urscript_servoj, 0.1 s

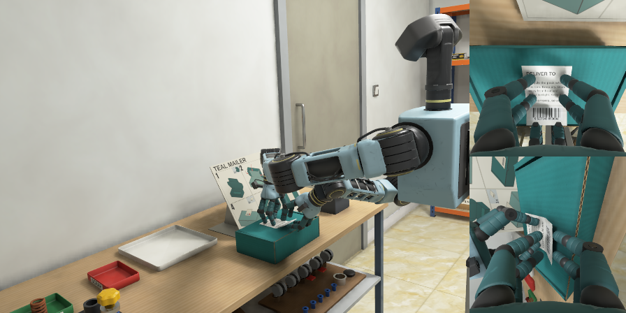R joints 32 -5 -67 94 -16 -90 -115, 484 95 101, 75 1 -67, -67 0 -75, 14, tips 18 -15 131, 19 15 130, -19 15 131, -19 -15 131. L joints 75 20 -82 68 -105 87 -42, 556 95 92, 1 0 -100, 0 -100 0, 36, tips 19 26 131, 19 -26 131, -19 -26 131, -19 26 131. Torso joints 710. Base. Camera -299 1152 607, 68 -70 -20, -73 -68 -7
servoj([0.5569, -0.0805, -1.1650, 1.6320, -0.2876, -1.5778, -2.0044]) # right
rq_move(223) # right
set_thumb([0.018, -0.015, 0.131]) # right
set_index([0.019, 0.015, 0.130]) # right
set_middle([-0.019, 0.015, 0.131]) # right
set_ring([-0.019, -0.015, 0.131]) # right
servoj([1.3113, 0.3445, -1.4336, 1.1950, -1.8243, 1.5155, -0.7265]) # left
rq_move(174) # left
set_thumb([0.019, 0.026, 0.131]) # left
set_index([0.019, -0.026, 0.131]) # left
set_middle([-0.019, -0.026, 0.131]) # left
set_ring([-0.019, 0.026, 0.131]) # left
set_torso([0.710])
set_base([0.000, 0.000, 0.0000])

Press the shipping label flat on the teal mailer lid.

servoj([0.5534, -0.0797, -1.1688, 1.6422, -0.2904, -1.5879, -2.0035]) # right
set_index([0.019, 0.015, 0.131]) # right
set_middle([-0.019, 0.016, 0.131]) # right
set_ring([-0.019, -0.014, 0.130]) # right
servoj([1.3043, 0.3407, -1.4344, 1.1812, -1.8204, 1.5101, -0.7365]) # left
rq_move(171) # left
set_index([0.019, -0.027, 0.132]) # left
set_middle([-0.019, -0.027, 0.132]) # left
set_base([0.000, 0.000, 0.0002])
